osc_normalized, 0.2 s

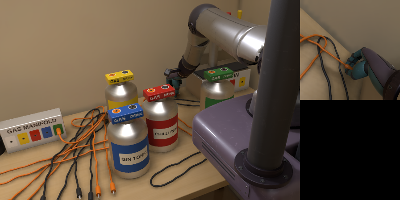R 766 -103 795, 1 -2 -100, 99 13 0, 10, tips 15 32 124, 23 57 125, 5 56 125, -10 40 61, -21 40 55. Base. Camera -318 445 1464, 81 -32 -50, -39 -92 -5

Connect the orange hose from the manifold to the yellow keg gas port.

[-0.001, 0.004, 0.047, 0.000, 0.000, 0.000, 0.99, 0.000, 0.000, 0.000, 0.000, 0.000, 0.000, 0.000, 0.000, 0.000, 0.001, 0.000, -0.015, -0.004, -0.001, -0.008, 0.000, 0.000, 0.000]
